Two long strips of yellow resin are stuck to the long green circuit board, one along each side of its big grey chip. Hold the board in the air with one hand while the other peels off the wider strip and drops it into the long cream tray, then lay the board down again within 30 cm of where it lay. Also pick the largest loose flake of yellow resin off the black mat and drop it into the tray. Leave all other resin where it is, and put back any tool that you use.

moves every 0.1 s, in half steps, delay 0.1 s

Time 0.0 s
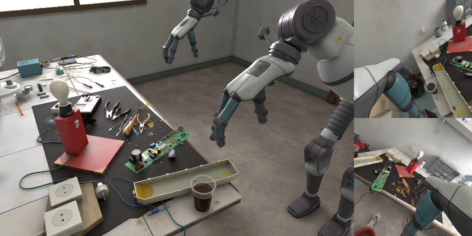C532 R501588519500600501413501450119t521486652i530630654m506630655e598505615 L533582366500600500586500551119t521513652i530370654m506370654e656579358

hold
R500498500 L500498500
Re502512501
Re507530504 L500498500
Re509542504
R498500501e512546505
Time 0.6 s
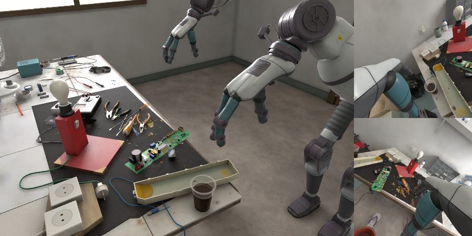C532 R501588519500600501413501451119t521486652i530630654m506630655e598508615 L533582366500600500586500551119t521513652i530370654m506370654e655580358

Re509544504 Le491510496
R500498500e509542502 L500498500e491514496
Re509544502 Le488516495
Re506542500 Le486516495
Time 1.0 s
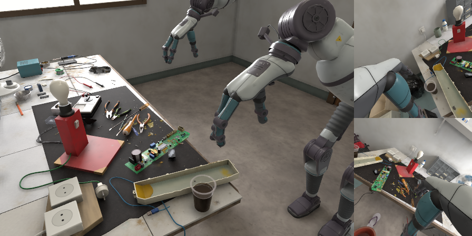C532 R501588519501600501413501451119t521486652i530630654m506630655e600517616 L533582366500600500586500551119t521513652i530370654m506370654e654582357

R501500502e506544500 Le486518495
Re504544501 Le484520494
Re504542499 Le484522494
Re502542499 Le482522494
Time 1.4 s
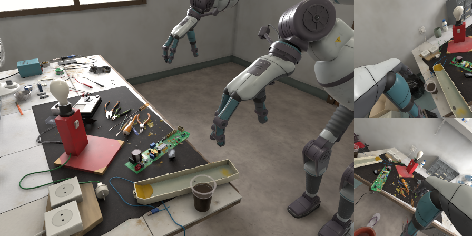C532 R501588519501600501413501450119t521486652i530630654m506630655e602527616 L533582366500600500586500551119t521513652i530370654m506370654e651586356

Re502542499 Le480522495
Re499542498 Le480524495
Re499542498 Le480524495
Re498540499 Le478524493
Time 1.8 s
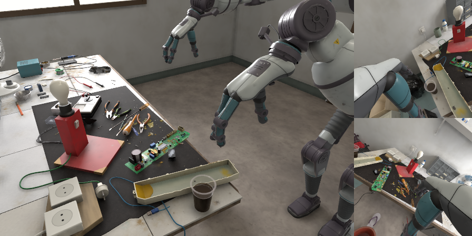C532 R501588519501600501413501450119t521486652i530630654m506630655e602536616 L533582366500600500586500551119t521513652i530370654m506370654e647591355

Re498540499 Le478526493
Re496540499 Le478524493
Re495540497 Le476522494
Re495538497 Le476524496
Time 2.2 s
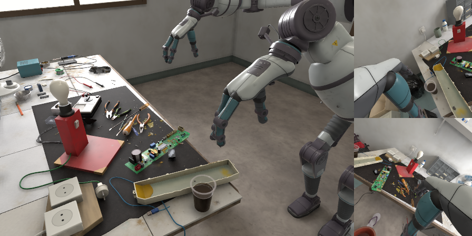C532 R501588519501600501413501450119t521486652i530630654m506630655e602545615 L533582366500600500586500551119t521513652i530370654m506370654e643596354

Re495536497 Le476524496
Re493536498 Le476522496
Re493534498 Le478522495
Re493532498 L500500500e478520495
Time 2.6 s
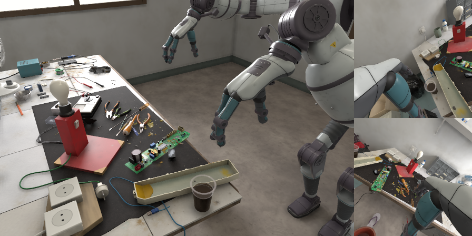C532 R501588519501600500413501450119t521486652i530630654m506630655e600553615 L533582366500600500586500551119t521513652i530370654m506370654e638602353

Re493532498 Le478520495
Re493532498 Le478520495
Re491532496 Le478518495
R501500502e491530496 Le479516491
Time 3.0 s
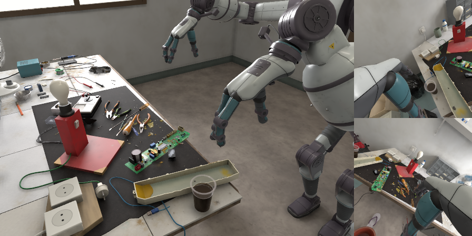C532 R501588519500600500413501450119t521486652i530630654m506630655e599560614 L533582366500600500586500551119t521513652i530370654m506370654e633606352

Re491532496 Le481512484
Re491532496 L500498500e488500468
Re489530497 Le495484450
Re489530497 L502500499e498480445
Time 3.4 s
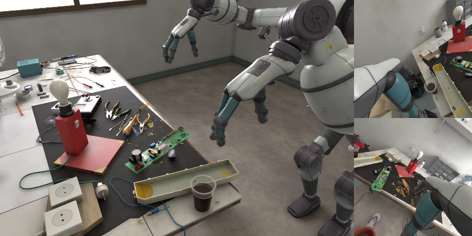C532 R501588519500600500413501450119t521486652i530630654m506630655e597567613 L533581366500600500586500551119t521513652i530370654m506370654e629608348

Re488530495 Le497482449
Re486532495 Le495484456
Re486532493 Le494486460
Re486532493 Le495488464
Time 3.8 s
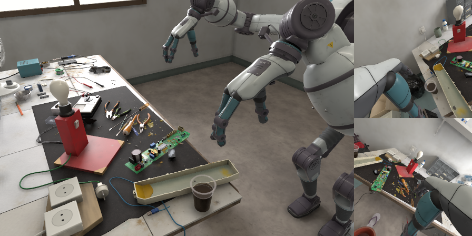C532 R501588519501600500413501450119t521486652i530630654m506630655e594573612 L533581366500600499586500551119t521513652i530370654m506370654e628604337

R500500500e486528495 L500500500e493486467
Re486530493 Le493486467
R500502500e484532494 L500502500e494488469
Re483532492 Le493490473
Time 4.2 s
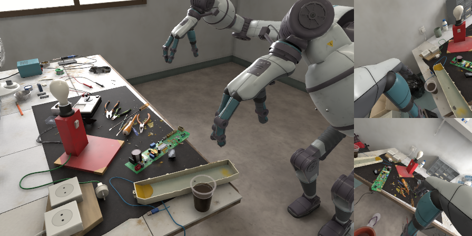C532 R502588519501600500413501450119t521486652i530630654m506630655e592580611 L533581366500600499586500551119t521513652i530370654m506370654e627601330

Re483530492 Le491492475
Re483530492 Le490492478
Re483530492 L500502500e491494480
Re483528492 Le493494481
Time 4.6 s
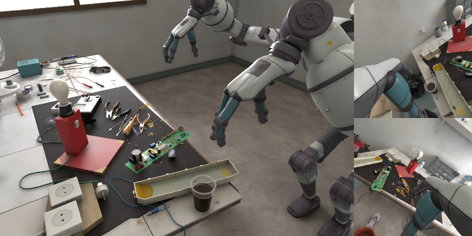C532 R501588519501600500413501450119t521486652i530630654m506630655e588587609 L533582366500600500586500551119t521513652i530370654m506370654e625599324

R500502500e483526492 Le494494483
Re483526492 L500500500500500500500e492494484
Re481528491 Le490498486
Re483524490 Le491500488
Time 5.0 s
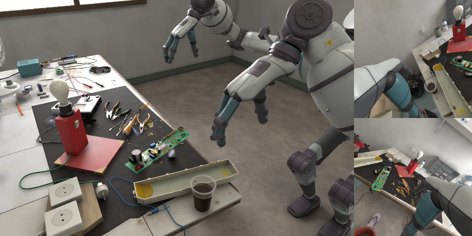C532 R502588519500600500413500450119t521486652i530630654m506630655e585593608 L533582366500600500586500551119t521513652i530370654m506370654e624598321

Re486520493 L499500498e493498489
R500502500e488516493 Le496498491
Re488516495 Le498498492
Re490514494 L500502500e498498494
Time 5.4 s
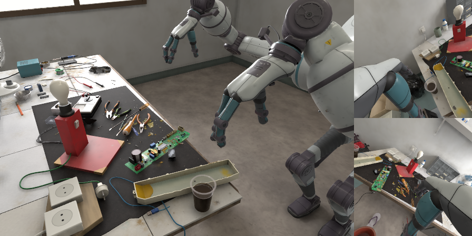C532 R501588519501600500413501450119t521486652i530630654m506630655e582598606 L533582366500600500586500551119t521513652i530370654m506370654e622597318

Re491512496 Le497500495
Re493510496 Le497500495
R500504500
Re495508497 L498500501e497498497
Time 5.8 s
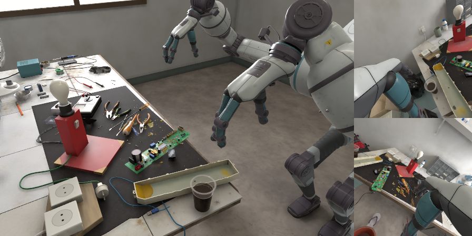C532 R501588519501600500413501450119t521486652i530630654m506630655e580600605 L533582366500600500586500551119t521513652i530370654m506370654e622597317

L500502500
hold
R498500499e497502497
Re497504497
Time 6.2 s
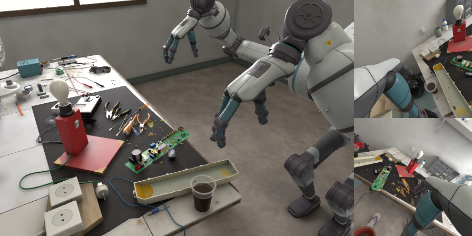C532 R501588519501600500413501450119t521486652i530630654m506630655e579601605 L533582366500600500586500551119t521513652i530370654m506370654e621597316

hold
hold
hold
hold
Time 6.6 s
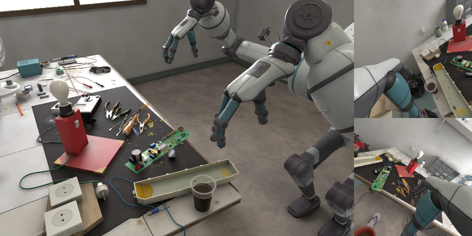C532 R501588519501600500413501450119t521486652i530630654m506630655e579602604 L533582366500600500586500551119t521513652i530370654m506370654e621597316

E506488
E518462
E535428
E550397
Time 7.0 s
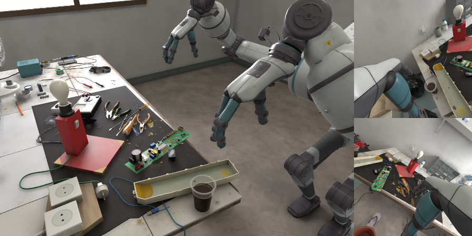C532 R501588519501600500413501450119t521486652i530630654m506630655e579602604 L533582366500600500586500551119t521513652i530370654m506370654e621597316

E559379
E558380
E549399
E533433
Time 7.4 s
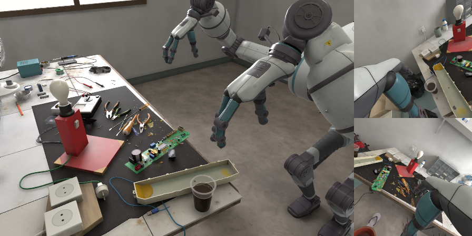C532 R501588519501600500413501450119t521486652i530630654m506630655e579602604 L533582366500600500586500551119t521513652i530370654m506370654e621597316

hold
hold
hold
hold
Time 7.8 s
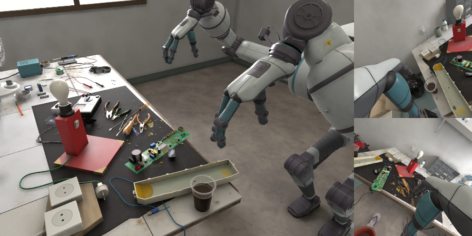C532 R501588519501600500413501450119t521486652i530630654m506630655e579602604 L533582366500600500586500551119t521513652i530370654m506370654e621597316

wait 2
E500501
E500514
E500540
E500567
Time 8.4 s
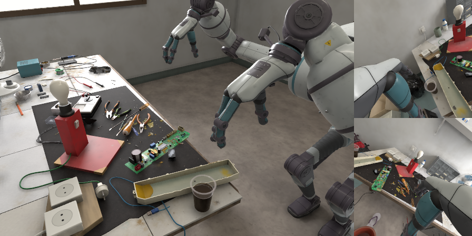C532 R501588519501600500413501450119t521486652i530630654m506630655e579602604 L533582366500600500586500551119t521513652i530370654m506370654e621597316

E500581
E500573
E500548
hold
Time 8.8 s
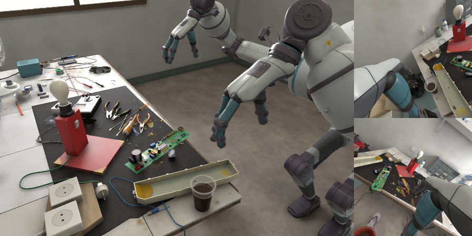C532 R501588519501600500413501450119t521486652i530630654m506630655e579602604 L533582366500600500586500551119t521513652i530370654m506370654e621597316

hold
hold
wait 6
R498502502500502500500
R496504502
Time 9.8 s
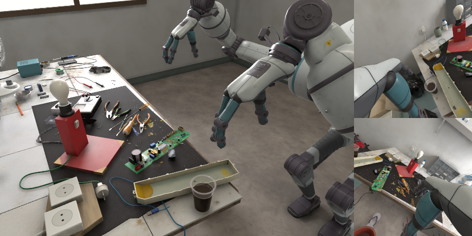C532 R501588519501600500413501450119t521486652i530630654m506630655e579602604 L533582366500600500586500551119t521513652i530370654m506370654e621597316

R496504502500504500500
R496504504500504498500
R496506504498504498500
R494508503498504498500
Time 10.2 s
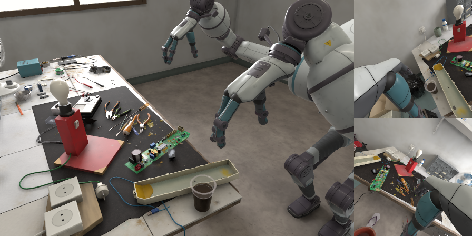C532 R501589519501600500412501453119t521486652i530630654m506630655e579602604 L533582366500600500586500551119t521513652i530370654m506370654e621597316

R491508505498504500500e496510498 Le500502500
R491508505500506500500e498510498
R489508505498508498500e498506498
R489510505498508498500e498504498
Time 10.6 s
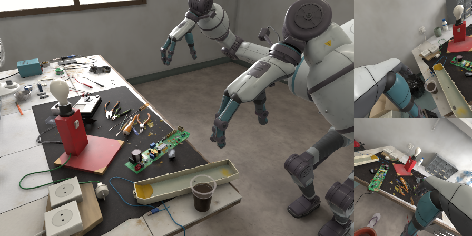C532 R499591520502600499410502456119t521486652i530630654m506630655e578604604 L533582366500600500586500551119t521513652i530370654m506370654e621598316

R489512507498506498500e498508498
R487514507498508498500e496510498 Le502494500
R487514505498508498500e496506498
R487512505498508498500e496506496
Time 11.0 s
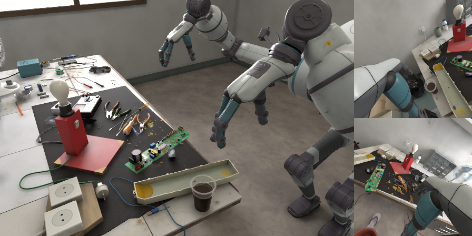C532 R497594521504600498408503461119t521486652i530630654m506630655e578605604 L533582366500600500586500551119t521513652i530370654m506370654e621597316

R485518505498510496500e494510495
R483516504498510496500e493510493 L498500500
R483516506498510498500
R485514505496510498500
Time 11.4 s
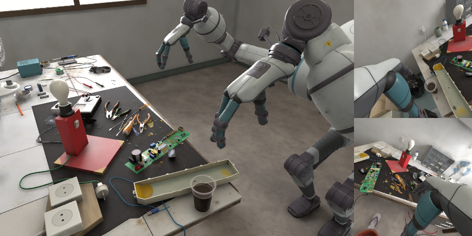C532 R494597522507600496406505467119t521486652i530630654m506630655e577607603 L532582366500600500586500551119t521513652i530370654m506370654e621597316

R485520505498510496500e496512498
R482520502498510496500e491512493
R480520500498510498500e491512493 L498502500
R482518500498512498500e491508493
